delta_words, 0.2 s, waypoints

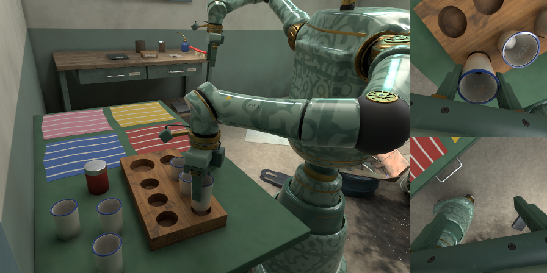R 39 235 1205, -5 100 -1, -11 0 99, 110. L 14 393 504, 0 100 1, 31 -1 95, 51. Base. Camera 1297, 3 45 89, 100 -6 0

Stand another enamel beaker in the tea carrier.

R right 0 L down 5 close 5
